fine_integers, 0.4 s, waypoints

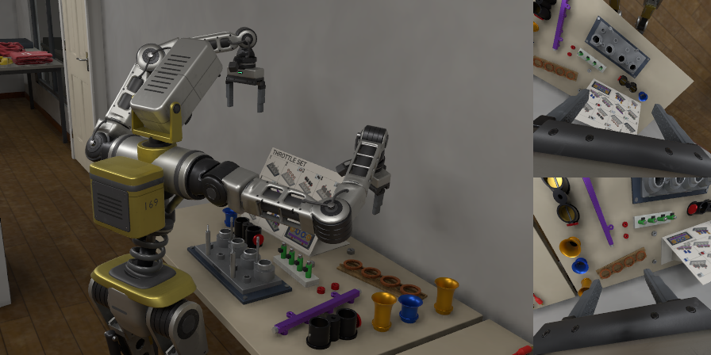R 389 -442 333, 28 18 -94, 29 92 26, 74. L 442 25 522, 0 0 -100, 0 100 0, 110. Base. Camera -1027 -1138 931, 76 56 -33, 60 -80 2
38874,-44209,33259,4755,28361,3265,7400,44202,2519,52188,6,31414,-5,11000,0,0,0

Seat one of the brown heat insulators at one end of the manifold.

45585,-49906,21444,6671,27134,2160,7400,44186,2542,52192,5,31415,-1,11000,-1,-4,-2
